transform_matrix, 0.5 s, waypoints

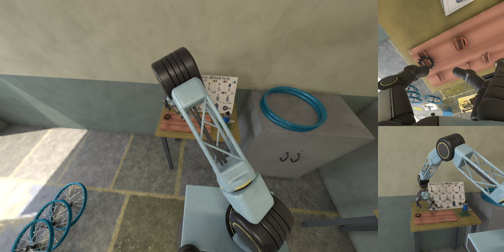R 742 389 86, 0 -1 -100, -49 -87 0, 52, tips 0 -39 161, 30 125 157, 0 37 163, -30 124 157. Camera 14 210 867, 61 5 -79, 8 -100 0
matrix: 0.873 -0.488 0.004 0.742 -0.488 -0.873 -0.008 0.389 0.008 0.005 -1.000 0.086; gripper: 0.052; thumb: 0.000 -0.039 0.161; index: 0.030 0.125 0.157; middle: 0.000 0.037 0.163; ring: -0.030 0.124 0.157

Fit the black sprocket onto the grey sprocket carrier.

matrix: 0.856 -0.518 0.000 0.747 -0.518 -0.856 0.002 0.443 -0.001 -0.002 -1.000 0.052; thumb: 0.000 -0.039 0.160; index: 0.030 0.124 0.157
